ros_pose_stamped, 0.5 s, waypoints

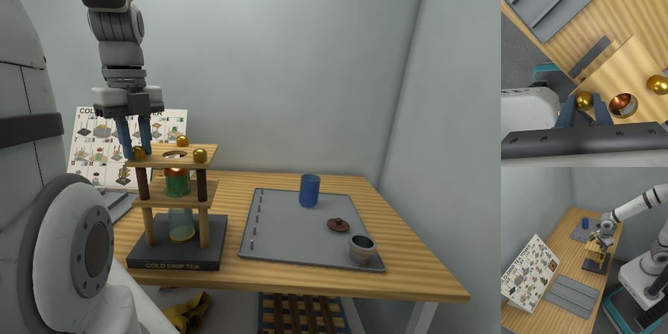R 275 265 256, 0 0 -100, 100 2 0, 27. Base. Camera 67 -223 414, 69 62 -37, 67 -74 2
pose: {position: {x: 0.2751, y: 0.2647, z: 0.2560}, orientation: {x: 0.698, y: 0.716, z: 0.000, w: 0.003}}
gripper: {position: 0.0270}
base: {forward: 0.0000, left: 0.0000, turn_left: 0.000}

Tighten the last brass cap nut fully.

pose: {position: {x: 0.2751, y: 0.2647, z: 0.2559}, orientation: {x: 0.971, y: 0.241, z: 0.002, w: 0.002}}
gripper: {position: 0.0000}
base: {forward: -0.0002, left: 0.0000, turn_left: 0.000}
